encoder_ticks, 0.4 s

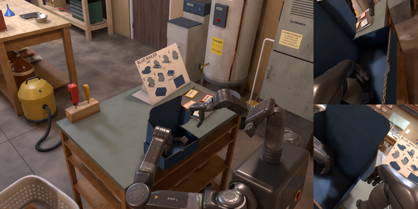R joints 76 42 -42 120 56 -93 52, 512 -146 981, 10 17 -98, 98 15 13, 49, tips 15 14 124, 21 77 125, 4 79 125, -13 80 122, -28 82 110. L joints 83 32 -68 101 73 -70 9, 520 33 878, 0 1 -100, -57 82 1, 29, tips 15 -23 125, 21 -66 125, 4 -67 126, -13 -67 122, -28 -69 109. Torso joints 192. Base. Camera -187 827 1874, 59 -59 -55, -70 -71 2
2908,2528,1568,3412,2684,987,2643,49,15,14,124,21,77,125,4,79,125,-13,80,122,-28,82,110,2992,2415,1278,3197,2884,1255,2154,29,15,-23,125,21,-66,125,4,-67,126,-13,-67,122,-28,-69,109,192,0,0,2048

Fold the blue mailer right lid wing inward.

2909,2461,1493,3470,2451,1018,2710,48,15,14,124,22,75,125,4,80,125,-13,80,122,-28,82,110,2983,2415,1269,3194,2876,1258,2154,37,14,-22,125,22,-77,127,4,-71,128,-13,-67,122,-28,-69,109,192,0,0,2048
